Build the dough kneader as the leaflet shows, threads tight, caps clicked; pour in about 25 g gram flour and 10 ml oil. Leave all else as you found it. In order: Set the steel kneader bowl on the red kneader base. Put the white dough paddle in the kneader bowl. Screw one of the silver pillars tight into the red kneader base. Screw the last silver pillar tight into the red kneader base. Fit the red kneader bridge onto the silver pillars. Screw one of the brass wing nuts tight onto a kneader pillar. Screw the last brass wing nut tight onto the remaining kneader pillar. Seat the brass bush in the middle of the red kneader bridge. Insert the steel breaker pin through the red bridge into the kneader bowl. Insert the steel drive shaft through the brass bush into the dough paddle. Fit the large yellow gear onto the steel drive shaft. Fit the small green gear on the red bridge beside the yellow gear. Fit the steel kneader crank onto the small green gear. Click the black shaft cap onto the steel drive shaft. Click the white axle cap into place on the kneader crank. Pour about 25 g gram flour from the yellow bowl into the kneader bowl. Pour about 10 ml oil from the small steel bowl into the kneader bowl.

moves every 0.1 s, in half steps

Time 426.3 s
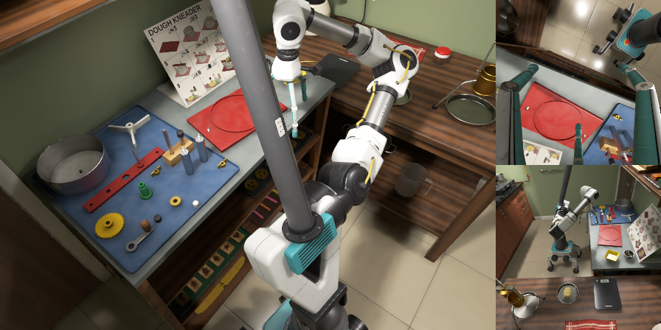C552 R517682447500600500428500431175t500404700i583548700m417548700e596650456

R499498496
R501494496
R501488496e506498498
R503478495e507488496
R503468495503500501500e508476493
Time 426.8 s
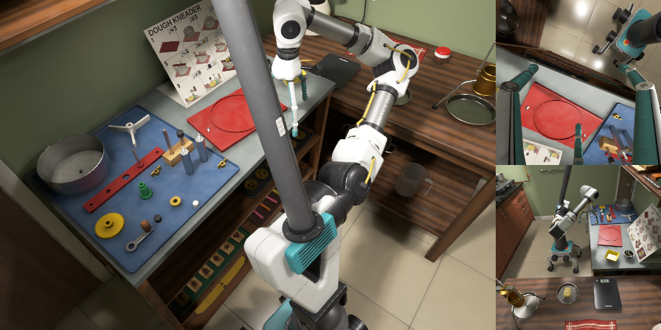C552 R517681447500600500428500431175t500404700i583548700m417548700e596649455

R502458493e508468491
R502450493e506462492
R501442496e505454490
R501434497e503450491
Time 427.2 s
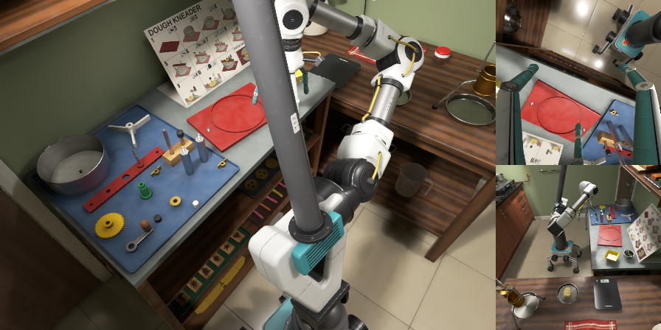C552 R518674446499600501428500430175t500404700i583548700m417548700e596642454

R501430496e503446489
R499440496e503454491
R497452497e504462492
R499458498e504464492
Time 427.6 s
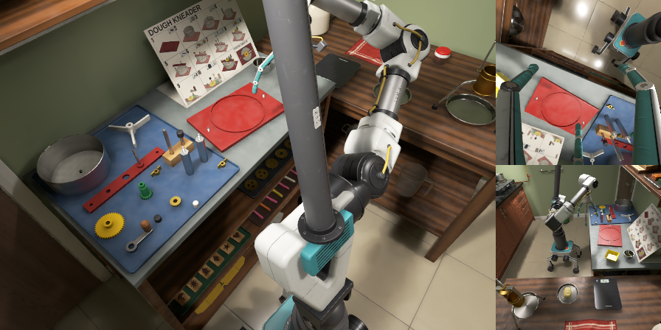C552 R518663446499600501428500430175t500404700i583548700m417548700e596632452

R501456497e506462492
R501450496e508458491
R501448496e507454489
R499448496e506454492
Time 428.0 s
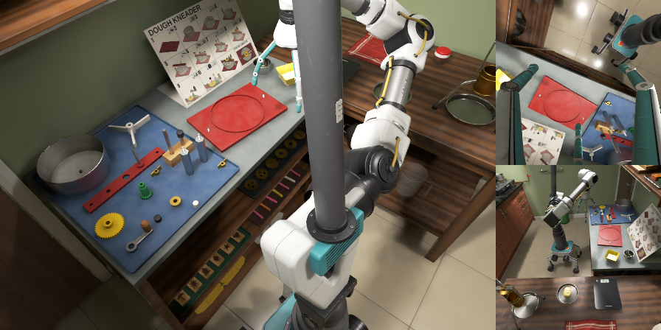C552 R518655446499600501428500430175t500404700i583548700m417548700e596625451

R499446498e505452490
R499446498e506454492
R499444498e507450489
R499444496e505452490
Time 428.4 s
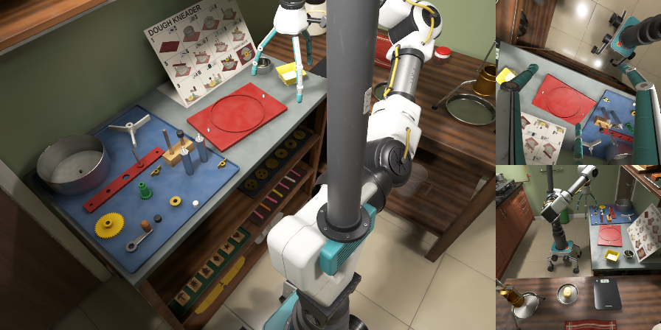C552 R518648446499600501428500431175t500404700i583548700m417548700e596616449

R499454496e506458492
R497452497e504458492
R499454498e506460494
R499446498e506454492
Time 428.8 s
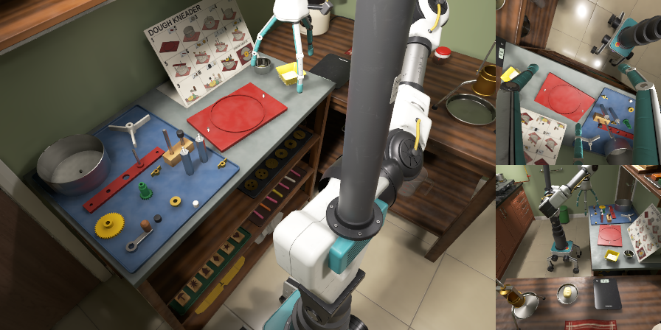C552 R518639446500600500428500431175t500404700i583548700m417548700e596608448

R499450496e506456494
R499446496e506452492
R499448496e505454494
R499444498e504450492
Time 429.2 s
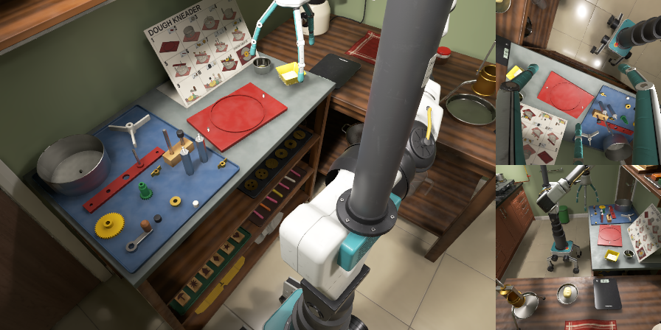C552 R518630446499600501428500431175t500404700i583548700m417548700e596599447

R499448498e505452494
R497446499e505450494
R497444499e505448494
R499440496500500500500e505446494
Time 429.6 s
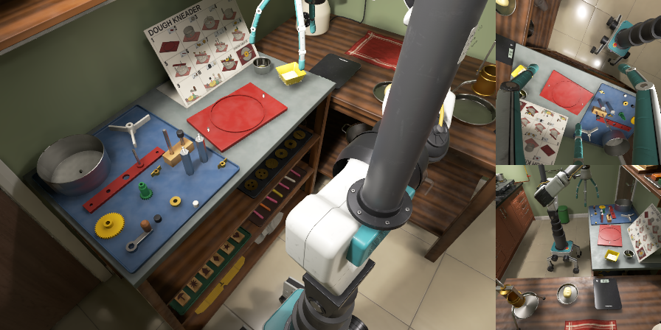C552 R518622447500600501428500431175t500404700i583548700m417548700e596590446

R499440496e505446494
R499442496e505448494
R499448498e505452496
R499446498e505452496
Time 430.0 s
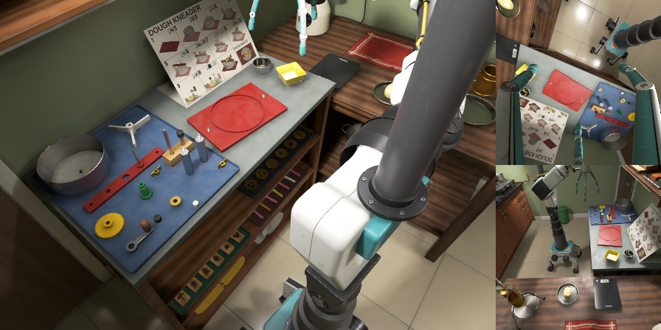C552 R518613447500600500428500431175t500404700i583548700m417548700e596581445

R499446498500500500500e505452496
R499448496e503454497
R499452496e504456499
R497456497e506458500
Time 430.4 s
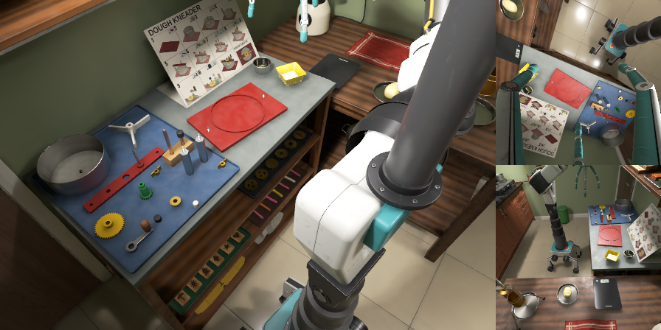C552 R517605447500600500428500431175t500404700i583548700m417548700e596572444

R499464498e508462500
R499474496e508474500
R501484496e508484498
Re506496498
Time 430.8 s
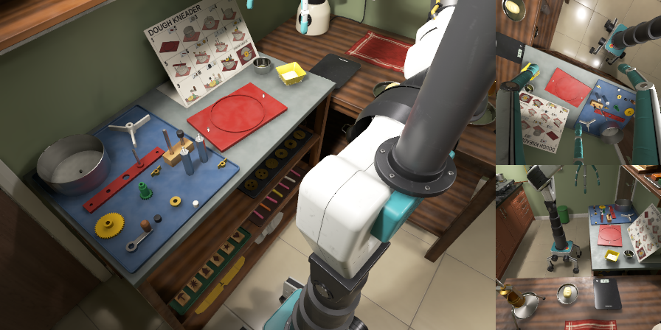C552 R517600447500600500428500431175t500404700i583548700m417548700e596566444

hold
hold
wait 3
R499496496
R493496492499498503500
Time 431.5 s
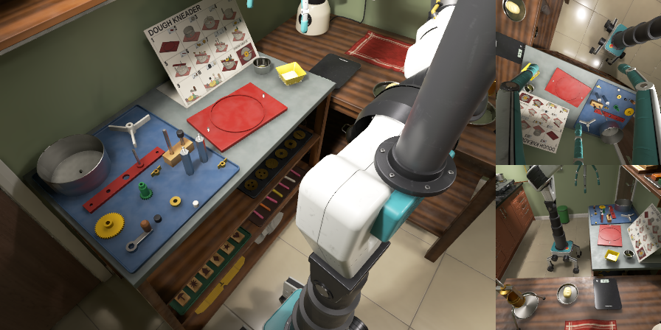C552 R517599447500600500428500431175t500404700i583548700m417548700e596566444

R483494485498496507500
R469494474497494511500
R453490464495492518500e504498499
R439486452493490523500e503492497
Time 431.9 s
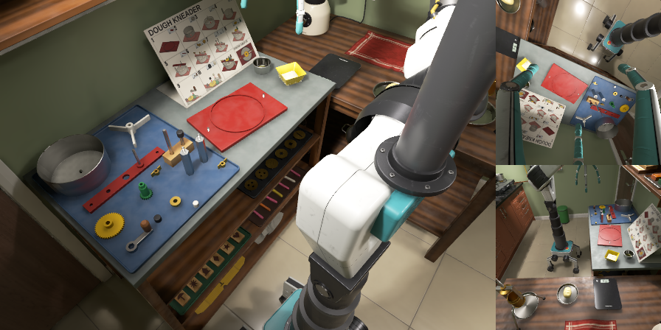C552 R513599444494600499430495428175t500404700i583548700m417548700e596566444

R426480439491488530500e503492497
R418472425488486535500e501494497
R409464411485484540500e501494497
R402454397480484544500e501490496
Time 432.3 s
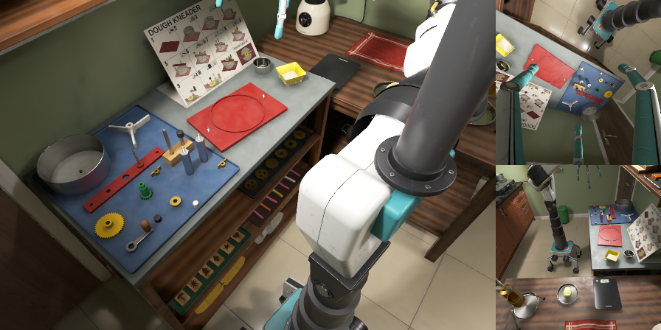C552 R498595433477597491438478424175t500404700i583548700m417548700e594563444

R398444383475484548500e501488496
R398430371469486549500e501488496
R399416360466488553500e501488496
R405404352462490552500e501488496
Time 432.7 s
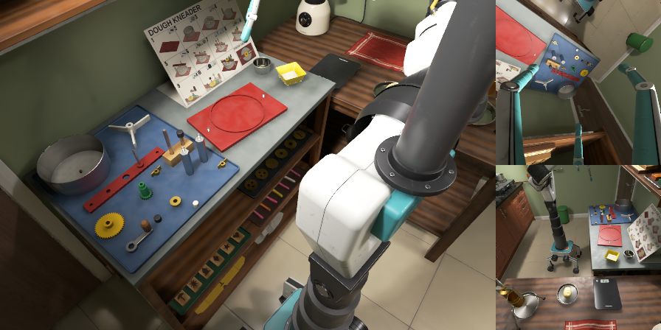C552 R482586415456587477452456424175t500404700i583548700m417548700e593560443

R411390350456492554500e500486494
R418378352452496553500e500486494
R426366360447500550500e502486493
R434360372442504548500e500486494
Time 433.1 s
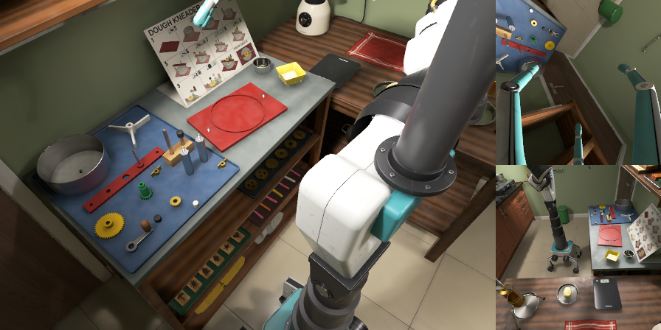C552 R464563386433559455474424440175t500404700i583548700m417548700e591555441

R441354386439508545500e500486492
R446356408437514541500e500486494
R451360430436518537500e500486492
R454370454437524532500e500486492
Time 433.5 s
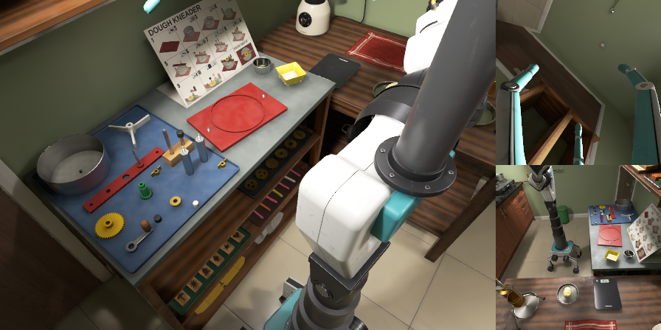C552 R455541371421528445490406466175t500404700i583548700m417548700e589551439

R455384478437528526500e500486492
R458400501438532522500e498486492
R460420519440536517500
R461440537445540513500
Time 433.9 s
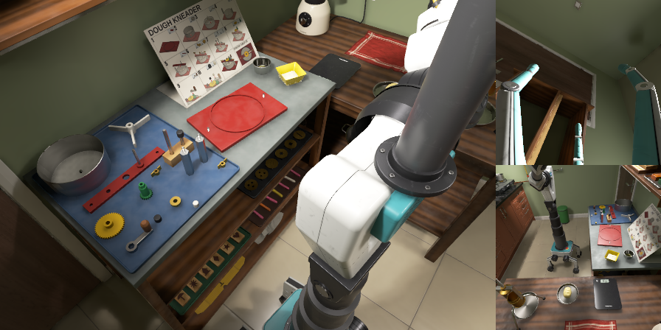C552 R446518369410495456502400506175t500404700i583548700m417548700e588546437

R466460551448544508500e498488492
R469478562453544504500
R475494567456544501500
R482508571462544499500e501486489
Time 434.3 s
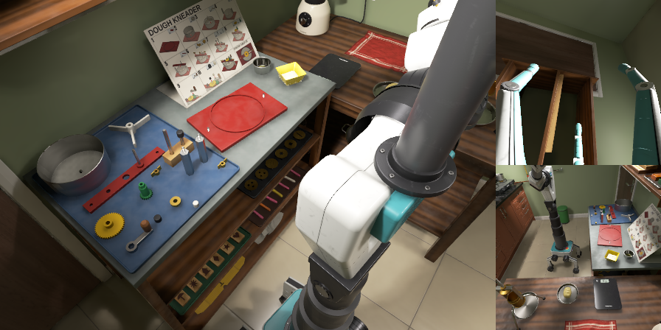C552 R440512380403483482510406532175t500404700i583548700m417548700e587543435

R489520571467544496500e501486491
R496528568471542494500e501488491
R501532563477540493500e503488491
R505534555479536494500
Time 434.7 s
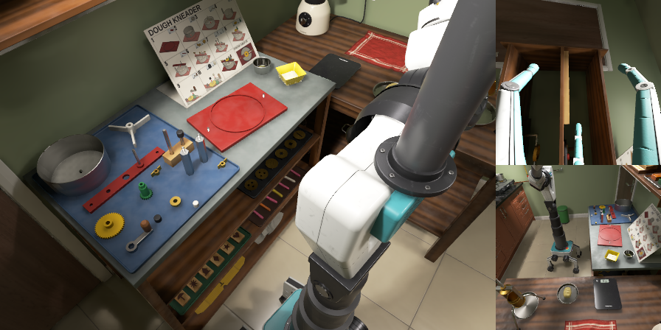C552 R438517394402485509517413546175t500404700i583548700m417548700e586540433

R507532550483532493500
R509530541487528493500
R510524531492522494500
R509518520494516495500
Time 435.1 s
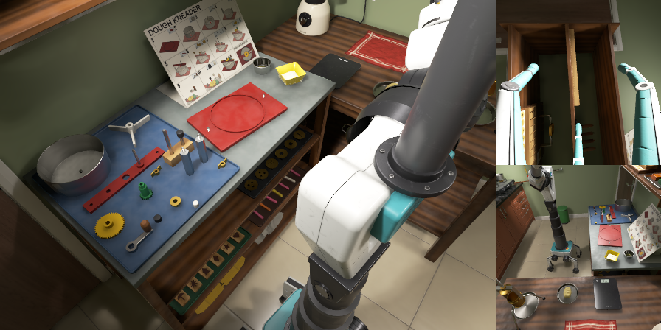C552 R440522404404490526522416549175t500404700i583548700m417548700e586538432

R506510511497510497500
R502504506497506499500
hold
hold
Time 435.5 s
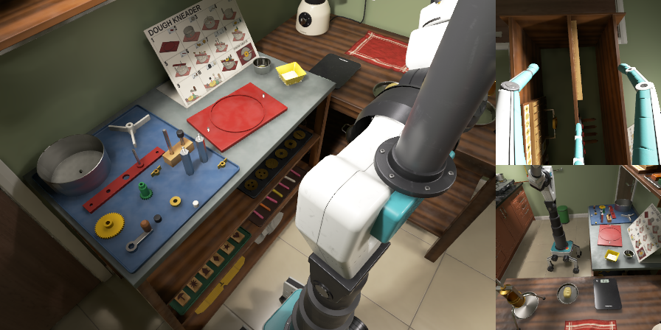C552 R441524406405492531523417550175t500404700i583548700m417548700e586537431

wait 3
R500496492
hold
R501496491
R500496494
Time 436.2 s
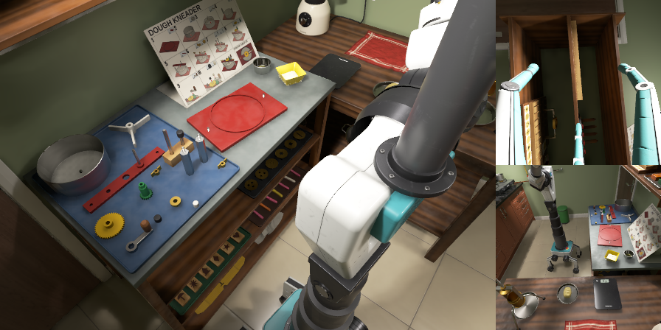C552 R441524406405492531523417550175t500404700i583548700m417548700e586537431

hold
hold
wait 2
R500502500501502497500
R497514509502504493500e503512510
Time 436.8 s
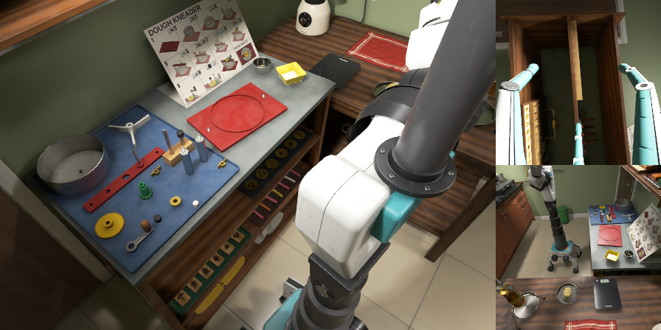C552 R441524406405492531523416550175t500404700i583548700m417548700e586537431

R493530525504508486500e498518515
R488550542506510479500e494526521
R486572557507514470500e491530524
R486594569511516461500e488534527
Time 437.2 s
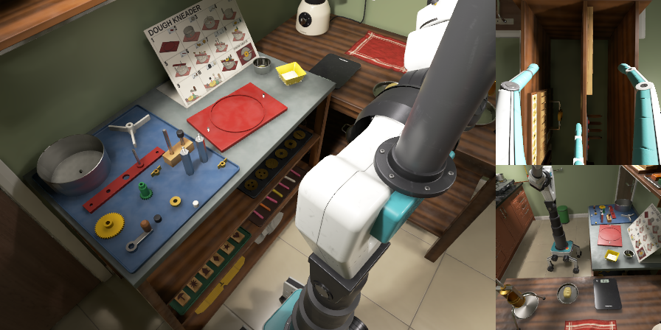C552 R439534414407503537515412546175t500404700i583548700m417548700e584539433

R491620576512516450500e484538530
R494644582515514441500e483544533
R504666578514510431500e481550533
R515686573515504422500e479554534
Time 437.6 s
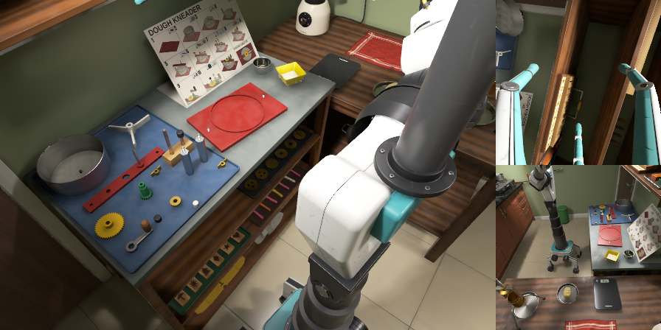C552 R439560429416530545488408538175t500404700i583548700m417548700e580546438

R527702561513496414500e479558534
R541710544512486410500e479562534
R555716527507476408500e481564533
R569710507502466407500e482566531
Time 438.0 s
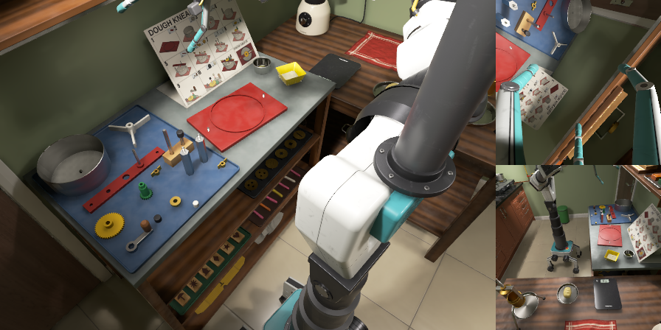C552 R447598437437566541441425530175t500404700i583548700m417548700e576556444

R581702491496458409500e484568528
R590686474491452413500e485568526
R595668462487448420500e488562521
R596644451483446428500e491554518
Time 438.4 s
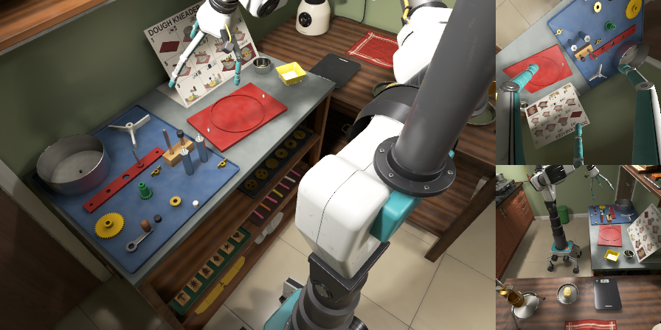C552 R464631432467591524407464511175t500404700i583548700m417548700e573566448

R593622448480446437500e492554515
R584598448479450446500e496548514
R573576452478456457500e499542511
R560556458481462466500e498532507
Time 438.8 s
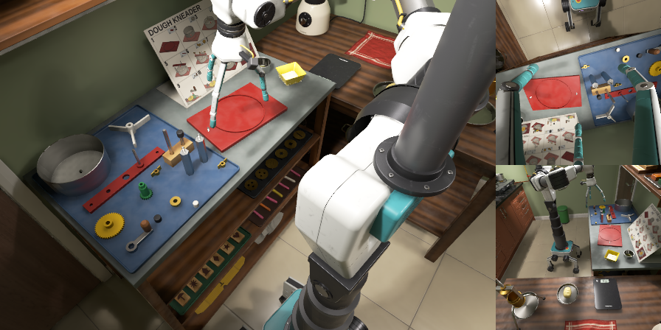C552 R480648423491599507401492486175t500404700i583548700m417548700e571574450

R546538467484472476500e502528506
R528522476489482485500e506518505
R513510488
hold
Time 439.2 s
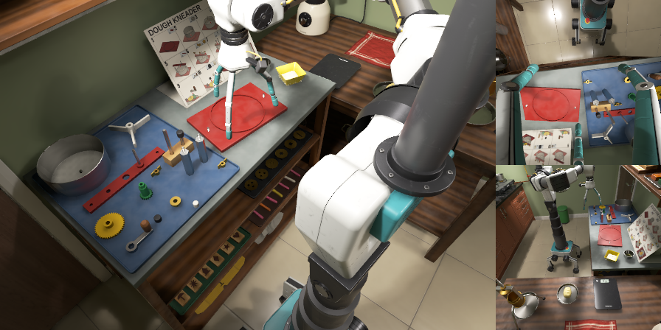C552 R485653419500600500403500475175t500404700i583548700m417548700e571577451

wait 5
R499498498
hold
hold
B502503502
B509511508
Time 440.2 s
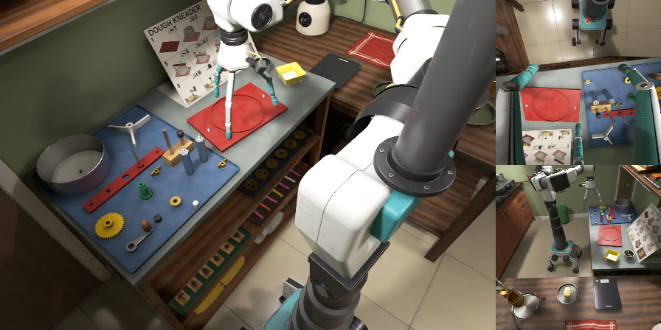C552 R485653419500600500403500475175t500404700i583548700m417548700e570577451

B519524516
B529536523
B535544528
B537547530
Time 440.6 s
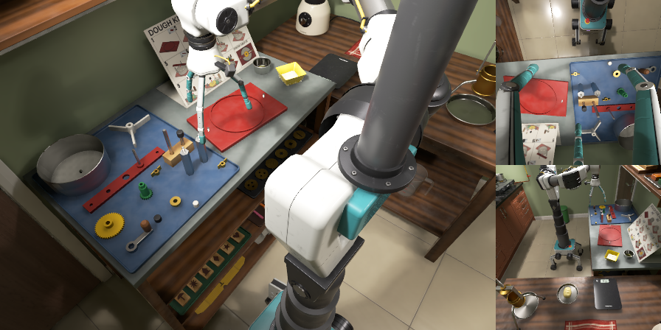C552 R463653415500600499405499470175t500404700i583548700m417548700e544577451

B536546530
B531539526
B524528520
B514515512
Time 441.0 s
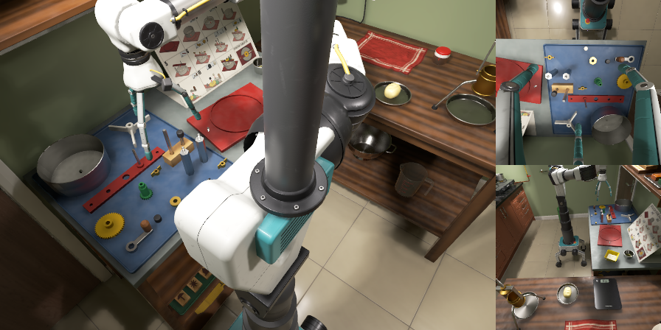C552 R433653404501600500407501463175t500404700i583548700m417548700e515577449

hold
hold
hold
hold
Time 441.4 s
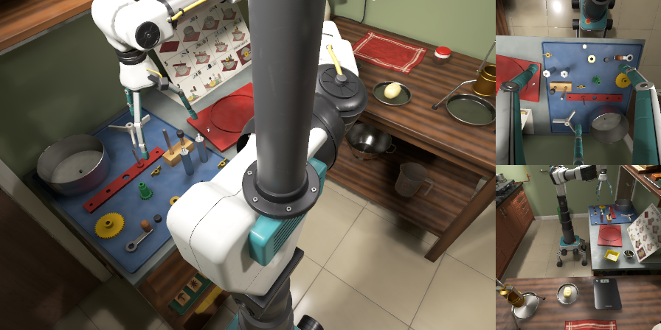C552 R433652405500600500408500462175t500404700i583548700m417548700e514578450

hold
hold
hold
hold
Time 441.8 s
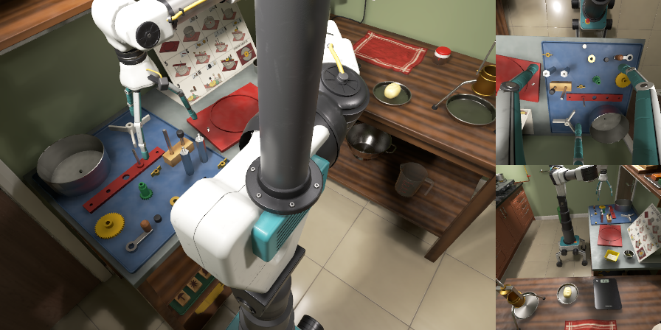C552 R432653405500600500408500462175t500404700i583548700m417548700e512577449

hold
hold
R501498497
Rt500496498i504502498m496502498
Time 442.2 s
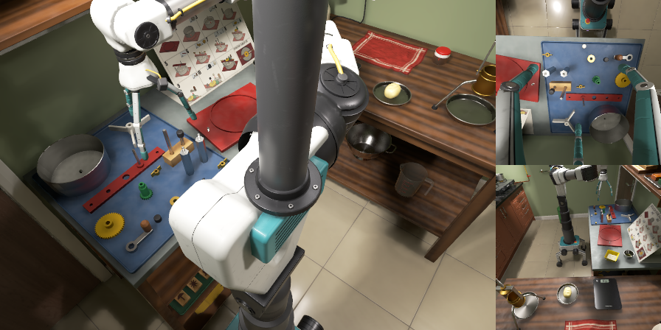C552 R432653405500600500407500462175t500404700i583548700m417548700e512577449

Rt500487493i511507493m489507493
Rt500479488i519511487m481511487
Rt500478487i519511486m481511486
Rt500486491i513507490m487507490
